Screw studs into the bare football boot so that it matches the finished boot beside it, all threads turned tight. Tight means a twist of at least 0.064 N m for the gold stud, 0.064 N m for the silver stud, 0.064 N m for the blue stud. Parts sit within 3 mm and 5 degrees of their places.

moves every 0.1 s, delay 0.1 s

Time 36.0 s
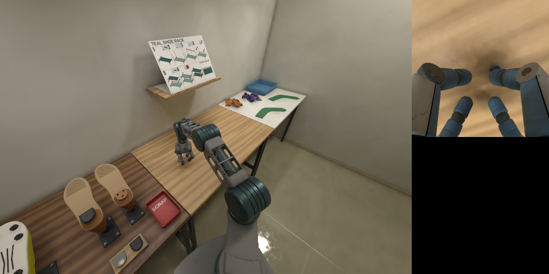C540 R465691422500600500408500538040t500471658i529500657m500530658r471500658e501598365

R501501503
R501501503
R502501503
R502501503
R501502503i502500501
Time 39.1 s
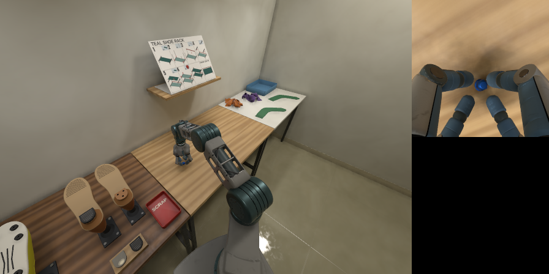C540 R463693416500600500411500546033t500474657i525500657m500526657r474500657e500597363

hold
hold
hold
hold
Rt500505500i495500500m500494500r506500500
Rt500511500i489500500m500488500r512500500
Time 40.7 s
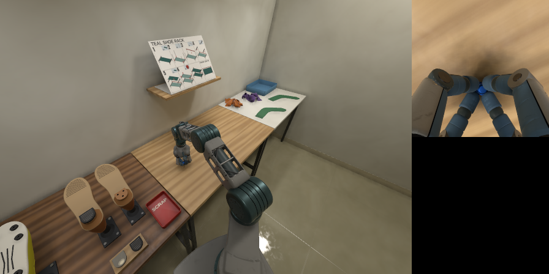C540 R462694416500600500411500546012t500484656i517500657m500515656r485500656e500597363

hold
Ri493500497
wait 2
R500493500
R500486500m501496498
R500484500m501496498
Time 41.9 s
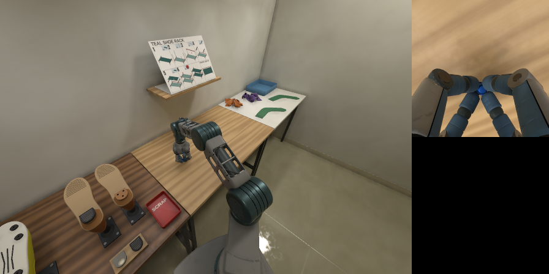C540 R462687416500600500411500546012t500484656i517500657m500515656r485500656e501594362

Ri493499496m501496498
R503496496i493499496m501496498r503499499
R508491490502500501500i493499496m501496498r503499499
R516483482505500502500i493499497m501496498r503499499
R523476473507499503500i493499497m501496498r503499499
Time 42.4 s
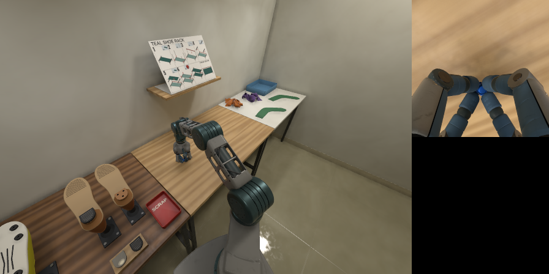C540 R464686414499600501411499546012t500484656i517500656m500515656r484500656e503591360

R528470467508498503500i493499497m501496498r503499499e538460460
R530468464509498503500i493499497m501496498r503499499e541461454
R531467463509498503500i493499497m501496498r503499499
R531468463508499503500i493499497m501496498r503499498
R530468463508499503500i493499497m501496498r503499498
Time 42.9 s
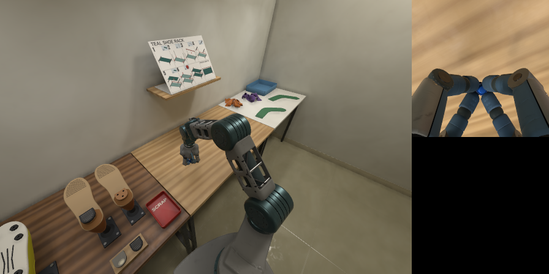C540 R478671399493598517410487542012t500484656i517500656m500515656r484500656e521571339

R531468463508498503500i493499496m501496498r503499498
R531467463509498503500i493499497m501496498r503499499
R531468463509499503500i493499497m501496498r503499499
R531468463508499503500i493499497m501496498r503499499
R531468463508498503500i493499497m501496498r503499499
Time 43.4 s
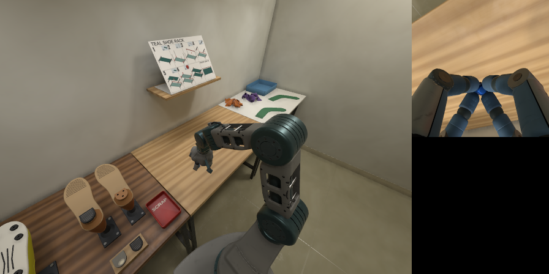C540 R494654380486593533411474537012t500484656i517500656m500515656r484500656e544557312

R530469465508498503500i493499497m501496498r503499499
R528471466508499502500i493499497m501496498r503499499
R523476472506499502500i493499497m501496498r503499499e537501459
R516483481504499501500i493499497m501496498r503499499
R509490489i493499496m501496498r503499498
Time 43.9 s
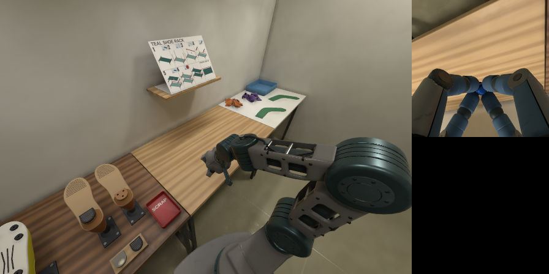C540 R508638362480586546412464530012t500484656i517500656m500515656r484500656e568554286

R503496496501500500500i493499496m501496498r503499498
R501499500i493499496m501497498r503499498
Ri493499497m501496498r502499499
R499500500499500500500i493499497m501496498r502499499
Ri493499497m501496498r502499499
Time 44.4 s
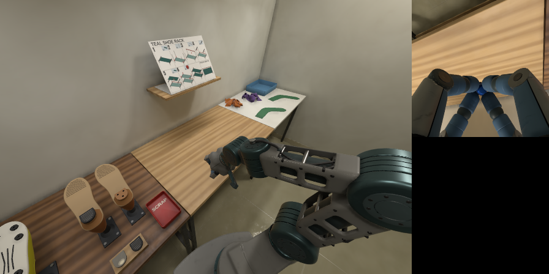C540 R511636360480585549412463528012t500484656i517500656m500516656r485500656e572554282

R500500500i494499497m501498499r501499500
Ri494499497m501498499r501499500
Rt500501500i495499498m501499500r500499501 B499500496
Ri495499498m501498500r501499500 B498500488
Ri495499498m501498499r501499499 B497500477
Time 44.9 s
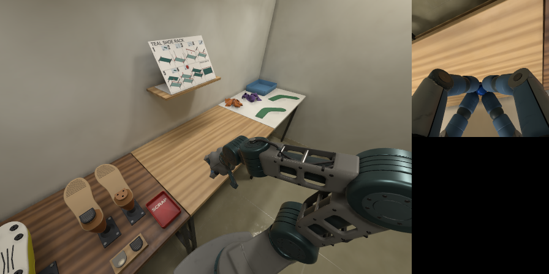C540 R511636359480585548412463529012t500484656i517500656m500516656r484500657e572554282

Ri495499498m501498499r501499499 B497500467
R501500500i495499498m501498499r501499499 B495500459
Ri495499498m501498499r501499500 B494500453
Ri495499498m501498499r501498500 B493500446
Ri495499498m501498499r501498500 B492500439
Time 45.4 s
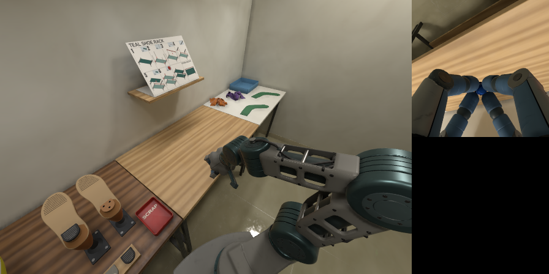C540 R511636360480585548412463529013t500484656i517500656m500516657r484500656e572554282

Ri495499498m501498499r501498500 B492501433
Ri495499498m501498499r501498499 B491501428
R500500501i496499498m501498499r501498499 B490501424
Ri496499498m501498499r501498499 B490501421
Ri496499498m501498499r501498500 B490501419
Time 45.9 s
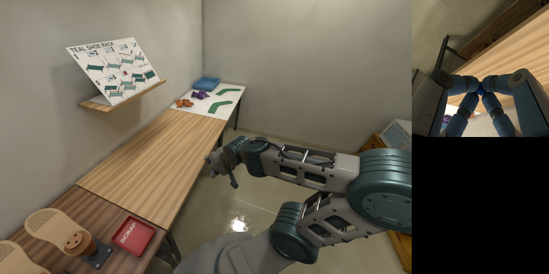C540 R511636360480585548412463529013t500484656i517500656m500516657r484500656e572554282

R500500500i496499498m501498499r501498500 B490501418
Ri496499498m501498499r501499500 B489501419
Ri496499498m501498499r501499500 B489501420
Ri496499498m501498499r501499499 B490501421
Ri496499498m501498499r501498499 B491501424
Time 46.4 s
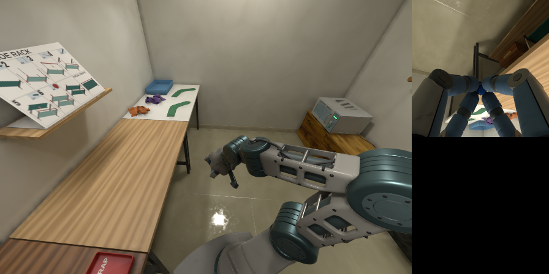C540 R511636360480585548412463529013t500484656i517500656m500516657r484500657e572554282

Ri496499498m501498499r501498499 B491501429
Ri496498498m501498499r501498500 B491501434
Ri496498498m501498499r501499500 B492501440
Ri496498498m501498499r501499500 B494501447
Ri496498498m501498499r501499500 B495501454
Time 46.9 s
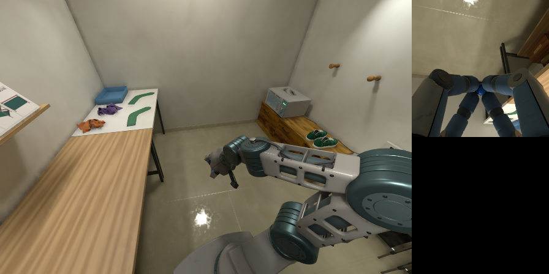C540 R511636360480585548412463529013t500484656i517500656m500516657r484500656e572554282

R499500500t500502499i496498498m501498499r501499500 B495501461
Ri496498499m501498499r501499500 B496501469
Ri496498498m501498499r501499499 B497500479
Ri496498498m501498499r501499499 B498500488
R499500500i496498498m501498499r501499499
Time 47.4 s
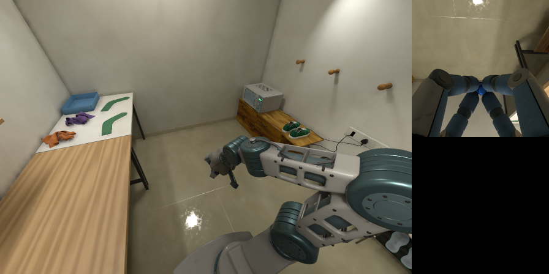C540 R511636360480585548412463529013t500484656i517500656m500516657r484500657e572554282

Ri496498498m501498499r501499500 B495500499
Ri496498498m501498499r501499500 B487500500
Ri496498498m501498499r501499500 B478500501
Ri496498498m501498499r501499499 B471500502
Ri496498498m501498499r501499499 B463500502
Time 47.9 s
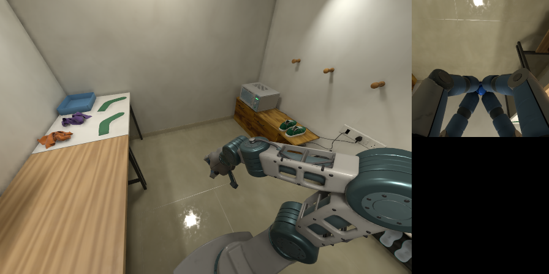C540 R511636359480586548412463529013t500484656i517500656m500516657r484500657e572554282

Ri496498499m501498499r501499500 B456500502
Ri496498498m501498499r501499500 B450500502
Ri496498498m501498499r501499500 B445500502
Ri496498498m501498499r501499500 B440500501
Ri496498498m501498499r501499499 B435500501
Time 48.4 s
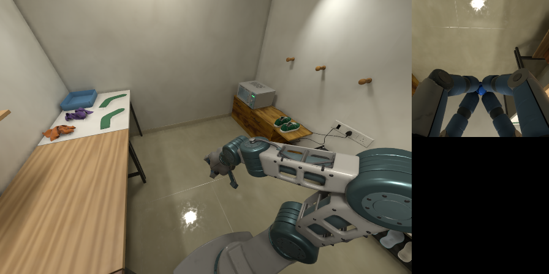C540 R511636359480586548412463529013t500484656i517500656m500516657r484500657e572554282

Ri496498498m501498499r501499499 B432500500
Ri496498498m501498499r501499499 B431500500
Ri496498499m501498499r501499500 B430500500
Ri496498499m501498499r501499500 B429500500
Ri496498498m501497499r501499500 B430500500
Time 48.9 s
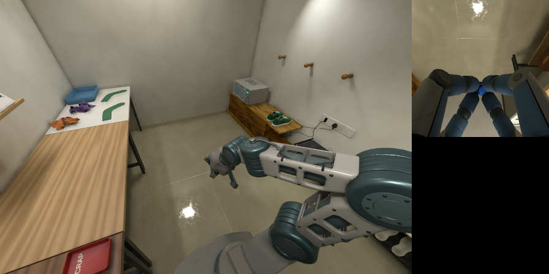C540 R511636359480585548412463529013t500484656i517500656m500516657r484500656e572554282

Ri496498498m501497499r501499500 B432500500
Ri496498498m501498499r501499500 B435500500
Ri496498498m501498498r501499499 B439500500
Ri496498498m501498498r501499499 B444500500
Ri496498498m501498499r501499499 B449500500
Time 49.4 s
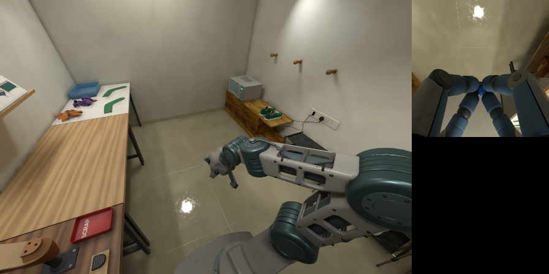C540 R511636360480585548412463529013t500484656i517500656m500516657r484500657e572554282

Ri496498498m501498499r501499500 B455500500
Ri496498498m501498499r501499500 B462500500
Ri496498498m501497499r501499500 B469500500
Ri496498498m501498499r501499499 B477500500
Ri496498498m501498499r501499499 B485500500
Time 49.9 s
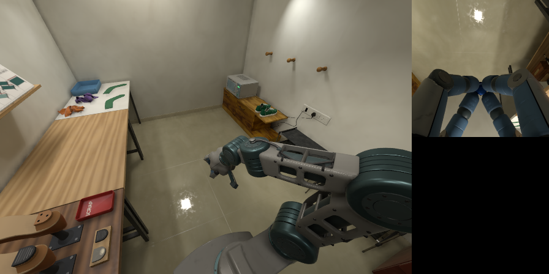C540 R511636360480585548412463529013t500484656i517500656m500516656r484500657e572554282

Ri496498498m501498499r501499499 B493500499
Ri496498499m501498500r501499500 B499500501
Ri496498498m501498499r501499500 B502500507
Ri496498498m501498499r501499500 B503500515
Ri496498498m501498499r501499500 B504500522
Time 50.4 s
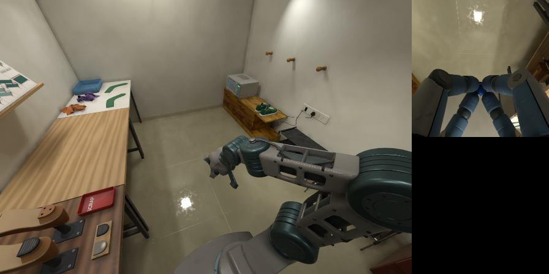C540 R511636360480585548412463529013t500484656i517500656m500516657r484500657e572554282

Ri496498498m501498499r501499499 B505500529
Ri496498498m501498499r501499499 B506500536
R499500500i496498498m501498499r501499499 B508500543
Ri496498498m501498499r501499500 B509501549
Ri496498498m501498499r501499500 B509501554
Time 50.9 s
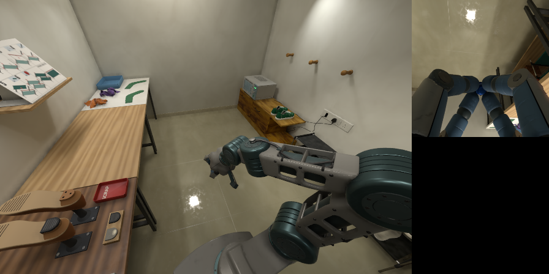C540 R511636360480585548412463529013t500484656i517500656m500516656r484500656e572554282

Ri496498498m501498499r501499500 B510501559
Ri497498498m501498499r501499499 B511501564
Ri497498498m501498499r501499499 B512501568
R499500500i496498499m501498500r501499500 B513501572
Ri496498499m501498499r501499500 B513501575
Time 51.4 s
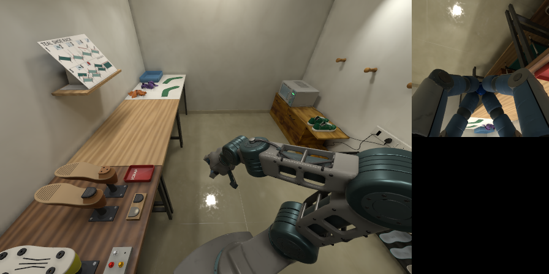C540 R511636359480585548412463529013t500484656i517500656m500516656r484500656e572554282

Ri496498499m501498499r501499500 B513501578
Ri496498498m501498499r501499500 B514501580
Ri496498498m501498499r501499500 B515501582
Ri496498498m501498499r501499499 B515501583
Ri497498498m501498499r501499499 B514502584
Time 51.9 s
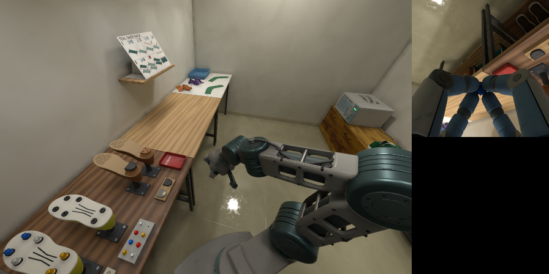C540 R510636359480585548412463529013t500484656i517500656m500516656r484500657e572554282

Ri497498498m501498499r501499499 B514502584
Ri496498498m501498499r501499500 B514502582
Ri496498499m501498499r501499500 B514502579
Ri496498499m501498499r501499500 B514502578
Ri496498499m501498499r501499500 B513502576
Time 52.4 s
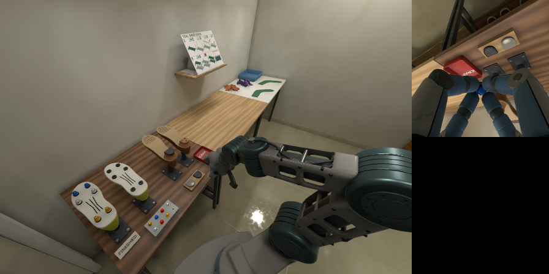C540 R510636359480585548412463529013t500484656i517500656m500516656r484500656e572554282

Ri496498498m501498499r501499500 B512502573
Ri496498498m501498499r501499500 B512502569
Ri496498498m501498499r501499499 B511501564
Ri497498498m501498499r501499499 B510501559
Ri497498498m501498499r501499499 B509501555
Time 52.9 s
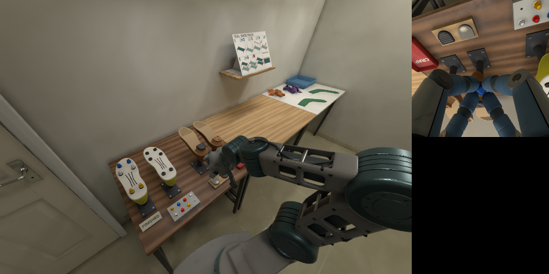C540 R510636359480586548412463529013t500484656i516500656m500516656r484500657e572554282

Ri497498499m501498499r501499500 B508501551
Ri497498499m501498499r500499500 B507501545
R501500500i496498499m501498499r500499500 B507501538
Ri496498498m501498499r501499500 B505501532
Ri496498498m501498499r501499500 B504501525
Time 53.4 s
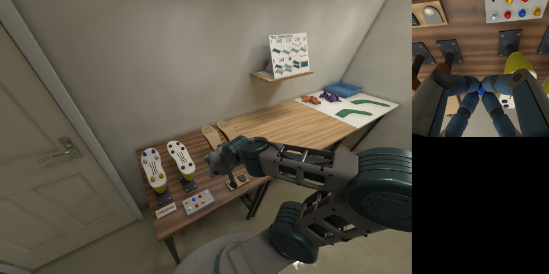C540 R510636360480585548412463529013t500484656i517500656m500516656r484500657e572554283

Ri497498498m501498499r501499499 B503501519
Ri497498498m501498499r501499499 B502501511
R501500500i497498499m501498499r501499500
Ri497498499m501497499r503500499
Ri497498499m501497499
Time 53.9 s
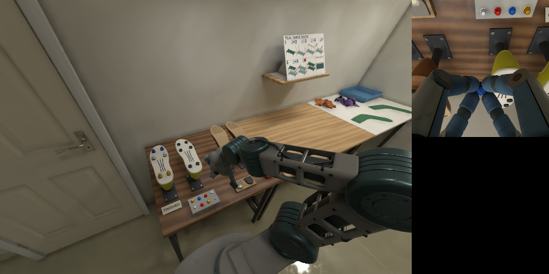C540 R511636360480585548412463529013t500485656i516500656m500516656r485500656e572554282

Rt500501499i497498499m501497499r501500499
Rm500497499r502500499
Ri498500499m500497499r502500499
Rt500500502i500500502m500499502r501500502 B500500500
Ri500500502
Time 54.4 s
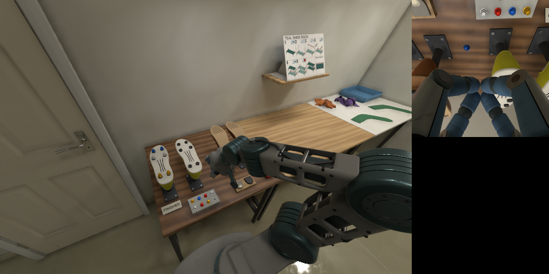C540 R511636360480585548412463529008t500486655i514500655m500513655r487500655e572554282

Rt500501502i499500502m500499502r501500502
Rt500499500i501500500m500499500r499500500
Rt500503498i495500497m500494497r506500497
Rt500505498i493500497m500492496r507500497
Rr507500497
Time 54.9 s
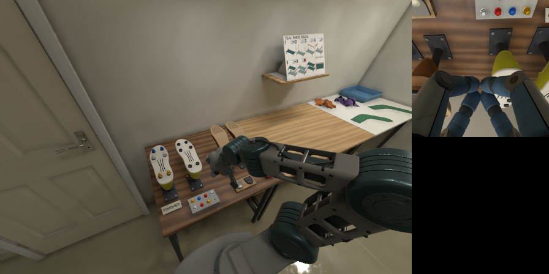C540 R511636360480585548412463529007t500486657i513500656m500512657r488500657e572554282

Rt500503499
hold
hold
hold
hold
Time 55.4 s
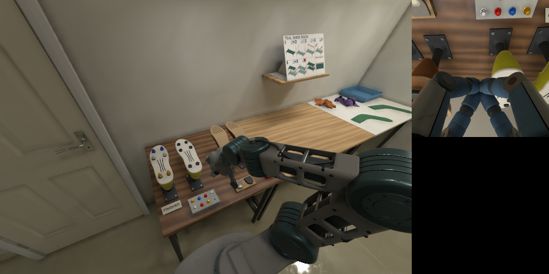C540 R511636360480585548412463529004t500488656i511500656m500511657r489500657e572554282

hold
Rm500494497r505500497
Ri496500498
Rm500495497
Rt500501500i498500499m500497499r502500499
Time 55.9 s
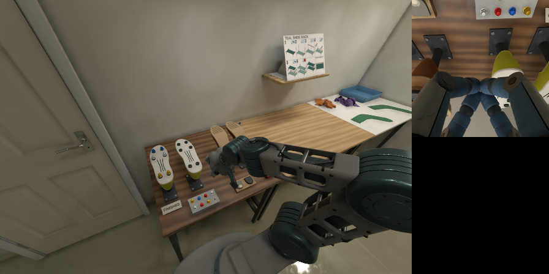C540 R511636360480585548412463529004t500488656i511500656m500511657r489500656e572554282

hold
R497505499499500499500t500499500i500500499m500499499r500500499
R492513497497500499500t500495500i505500500m500505499r494500500
R485524495494499497500t500491501i510500501m500511500r489500501
R480534493491499496500t500491501i510500501m500511501r489500501
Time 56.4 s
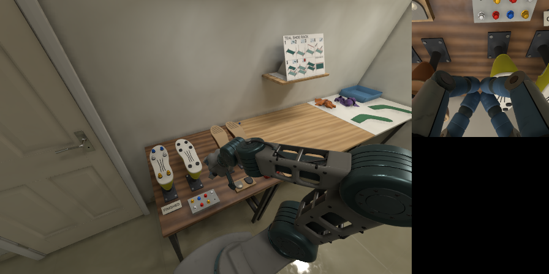C540 R509639359481587545411465530010t500485657i514500656m500514657r486500656e571554284

R478542492488499494500m500508501
R477546492485499493500r497500500
R478545492484499493500m500501500
R479544493483499493500
R482539493484499494500
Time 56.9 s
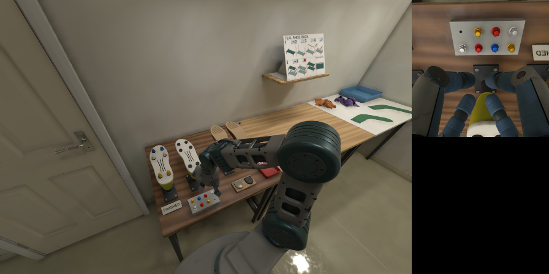C540 R498662354491597522408483534027t500477658i523500657m500523658r477500657e551554302

R484534494485499494500
R488525496488499495500
R492516497491499497500
R496508498
R499503499499500500500
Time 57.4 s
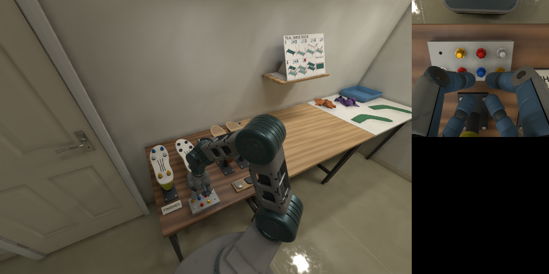C540 R491676351500600500406500535027t500477658i523500657m500523658r477500657e533560318

R500500500500500500500
hold
hold
R500507501
R500516501
R500522501e490512507
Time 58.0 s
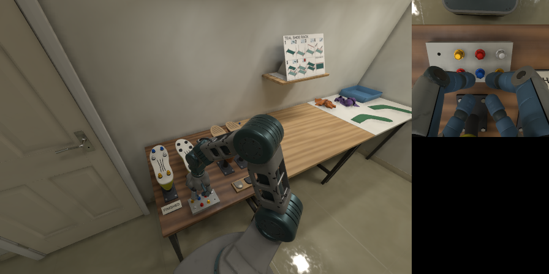C540 R491677351500600500406500535027t500477658i523500657m500523658r477500657e532561320

R500524501
R501522500
R500518501
R500513500
R500508500
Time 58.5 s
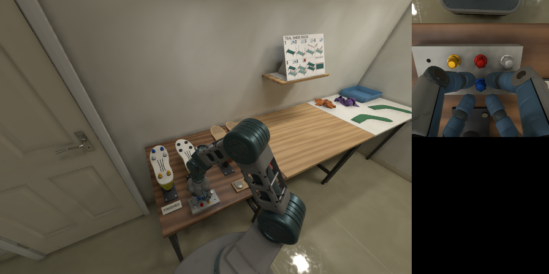C540 R491689351500600500406500535027t500477658i523500657m500523658r477500657e526567323

R500505500
hold
hold
Rt500511500i489500500m500488500r511500500
Rt500503499i496500499m500496499r504500499
R500502500t500507497i490500496m500490496r510500496
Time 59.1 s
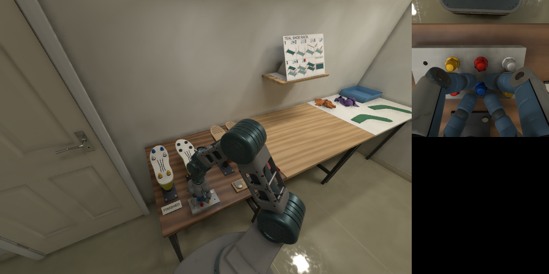C540 R491691351500600500406500535017t500482658i518500658m500518658r481500657e525568325

Rt500510495i485500492m500485492r515500492
R500499500i485500493
R500495500
R500494500
R500496500
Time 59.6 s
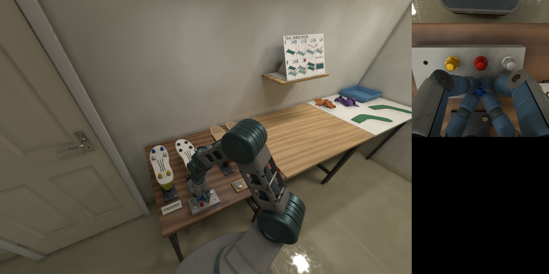C540 R491690351500600500406500535010t500486656i515500656m500515656r485500656e526567324

hold
hold
hold
R500491500
R501480499501499500500
R502471497506495501500
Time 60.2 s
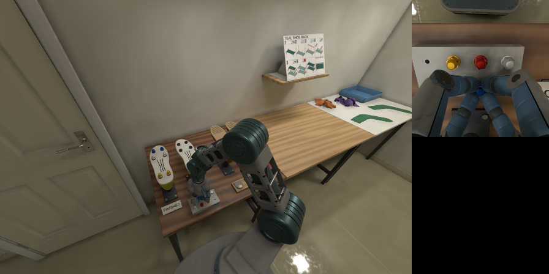C540 R491688351500600500406500535010t500486656i515500656m500515656r485500656e527566323

R503466494511491503500
R502462493514489504500
R503460492514488504500
R503459492514488503500
R504459493515488503500
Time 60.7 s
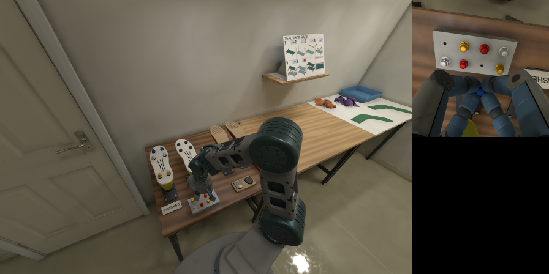C540 R492670349493598518402489519010t500486656i515500656m500515656r485500656e541557308

R502460497515488503500
R498462504515489503500
R492463516513490502500
R488466524512492501500
R490475524509494501500
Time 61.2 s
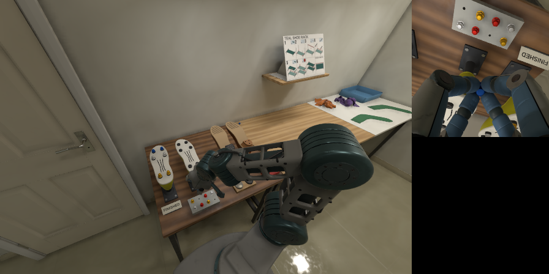C540 R492649351481590540402482495010t500486656i515500656m500515656r485500656e558553298

R493484516506496500500
R496492508
hold
R500500501
R501500500501500501500
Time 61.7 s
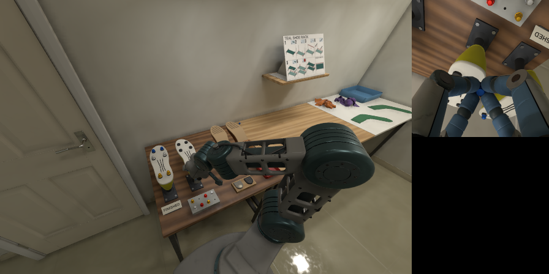C540 R488641358478586547402482487010t500486656i515500656m500515656r485500656e559553298

hold
hold
hold
R496500506499498499500
R493500514497495497500
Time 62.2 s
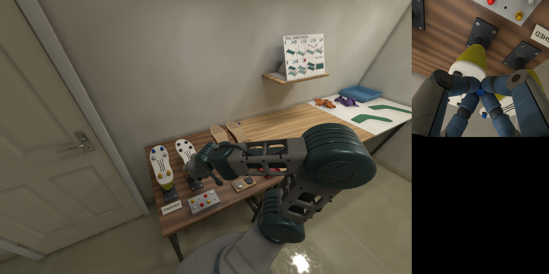C540 R488641358478585548403482487010t500486656i515500656m500515656r485500656e559553298

R488500524495491495500
R485499531494488494500
R483499536494487493500
R482499538494486492500i486501493r513501494
R481499539494485492500
